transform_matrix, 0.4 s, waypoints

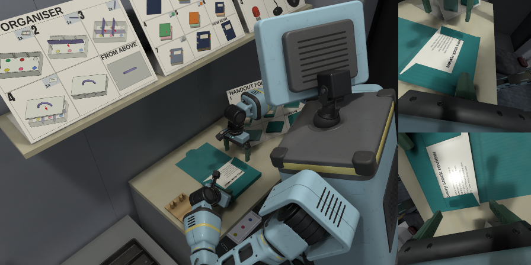R 443 -174 84, -8 3 -100, 97 -22 -8, 109. L 385 7 38, -11 -79 -60, -99 13 0, 0. Base. Camera -24 754 1063, 45 -63 -63, -84 -54 -6
right matrix: 0.223 0.972 -0.077 0.443 0.975 -0.221 0.026 -0.174 0.008 -0.081 -0.997 0.084; gripper: 0.109
left matrix: -0.083 -0.991 -0.105 0.385 -0.595 0.134 -0.792 0.007 0.799 -0.004 -0.601 0.038; gripper: 0.000
base: 0.000 0.000 0.000

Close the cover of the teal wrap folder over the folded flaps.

right matrix: 0.222 0.973 -0.069 0.526 0.975 -0.221 0.023 -0.180 0.007 -0.072 -0.997 0.085; gripper: 0.110
left matrix: -0.080 -0.991 -0.108 0.384 -0.608 0.134 -0.782 0.008 0.790 0.003 -0.614 0.032; gripper: 0.001
base: 0.000 0.000 0.001
